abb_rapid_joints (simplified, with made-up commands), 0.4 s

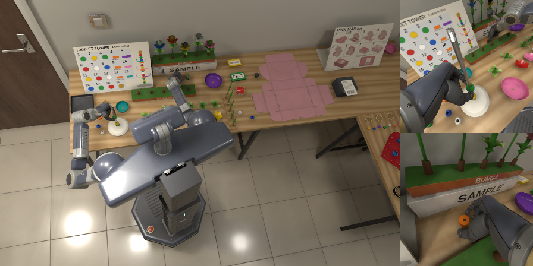R joints 22 28 -20 61 -17 -51 78, 634 -348 15, 39 18 -90, 42 -91 0, 29, tips 15 16 125, 15 77 126, 6 43 74, -9 40 66, -22 39 60. L joints 48 43 -69 89 69 -69 -3, 491 88 139, -25 -35 -90, -82 58 0, 10, tips 16 -27 124, 15 -61 125, 7 -44 67, -10 -42 60, -21 -40 55. Torso joints 592. Base. Camera -352 165 1685, 31 -27 -91, -50 -86 8
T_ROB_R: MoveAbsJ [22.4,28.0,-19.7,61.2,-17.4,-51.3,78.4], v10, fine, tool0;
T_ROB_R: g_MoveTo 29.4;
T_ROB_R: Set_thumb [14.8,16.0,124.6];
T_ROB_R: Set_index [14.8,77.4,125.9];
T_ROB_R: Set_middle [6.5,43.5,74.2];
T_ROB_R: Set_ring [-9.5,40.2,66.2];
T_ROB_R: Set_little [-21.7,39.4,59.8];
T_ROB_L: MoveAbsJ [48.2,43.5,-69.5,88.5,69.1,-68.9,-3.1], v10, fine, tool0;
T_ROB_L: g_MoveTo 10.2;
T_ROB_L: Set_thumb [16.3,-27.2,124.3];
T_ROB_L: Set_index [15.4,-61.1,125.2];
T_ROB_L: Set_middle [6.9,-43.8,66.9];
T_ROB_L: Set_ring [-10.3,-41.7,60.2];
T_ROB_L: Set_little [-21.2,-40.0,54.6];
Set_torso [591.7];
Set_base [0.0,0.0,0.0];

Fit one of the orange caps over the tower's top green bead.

T_ROB_R: MoveAbsJ [22.3,28.0,-19.7,60.9,-17.6,-51.2,78.6], v10, fine, tool0;
T_ROB_R: g_MoveTo 28.6;
T_ROB_R: Set_thumb [14.8,17.0,124.6];
T_ROB_R: Set_index [15.2,76.8,125.9];
T_ROB_R: Set_middle [6.5,43.2,73.6];
T_ROB_R: Set_ring [-9.5,40.1,65.7];
T_ROB_R: Set_little [-21.5,39.4,59.9];
T_ROB_L: MoveAbsJ [49.1,38.4,-72.1,82.8,67.3,-63.7,-10.2], v150, fine, tool0;
T_ROB_L: g_MoveTo 0.0;
T_ROB_L: Set_thumb [16.6,-32.0,123.4];
T_ROB_L: Set_index [15.7,-57.2,124.2];
T_ROB_L: Set_middle [6.8,-43.9,67.1];
T_ROB_L: Set_ring [-10.4,-41.8,60.1];
T_ROB_L: Set_little [-20.7,-39.9,54.7];
Set_base [0.0,-0.1,0.0];
